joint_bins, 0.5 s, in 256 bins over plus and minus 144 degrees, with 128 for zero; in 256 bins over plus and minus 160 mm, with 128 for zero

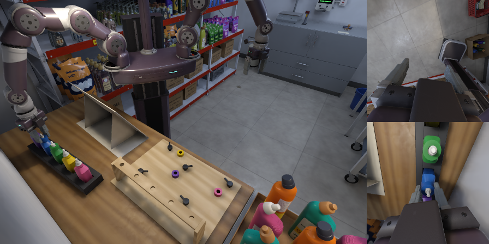R joints 69 46 23 88 0 23 -120, 206 -573 138, 0 0 -100, 77 -63 0, 33. L joints 60 17 21 106 0 36 -60, 238 499 295, 0 0 -100, 0 -100 0, 94. Torso joints 901. Base. Camera 1036 -225 762, -72 29 -64, 36 93 1

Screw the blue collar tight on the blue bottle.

128 128 128 128 128 128 180 0 128 128 128 128 128 128 128 255 128 128 128 128
